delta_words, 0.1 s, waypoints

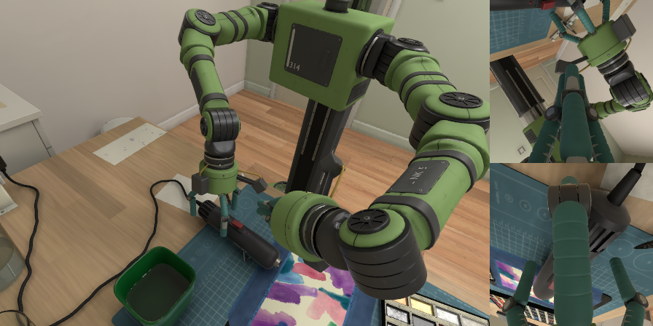R -25 505 378, 0 96 -27, -31 26 91, 102. L 63 353 293, -36 61 71, -93 -26 -25, 2. Camera 544, 5 65 76, 100 -8 0

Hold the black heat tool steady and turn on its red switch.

R left 1 down 8 near 3 tipaway 0 L down 13 away 3 tipaway 8 ccw 9 tipright 8 close 2
